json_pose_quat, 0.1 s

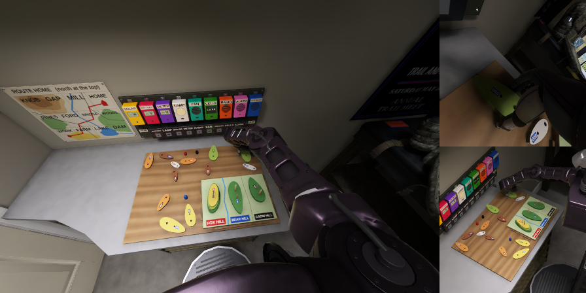R 563 -311 25, 0 0 -100, -9 -100 0, 62, tips 13 2 105, 18 76 105, 4 77 105, -11 77 102, -24 78 91. Base. Head -17 50. Camera 126 -25 682, 61 -19 -77, -29 -96 0
{"arm": {"position": [0.563, -0.311, 0.025], "rotation": [0.002, -0.999, 0.047, 0.002], "gripper": 0.062, "thumb": [0.013, 0.002, 0.105], "index": [0.018, 0.076, 0.105], "middle": [0.004, 0.077, 0.105], "ring": [-0.011, 0.077, 0.102], "little": [-0.024, 0.078, 0.091]}, "base": [0.000, 0.000, 0.000], "head": [-0.297, 0.871]}

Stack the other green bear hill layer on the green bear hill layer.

{"arm": {"position": [0.563, -0.312, 0.024], "gripper": 0.055, "thumb": [0.013, 0.007, 0.105], "index": [0.018, 0.071, 0.105], "middle": [0.004, 0.072, 0.105], "ring": [-0.011, 0.073, 0.102], "little": [-0.024, 0.070, 0.092]}}
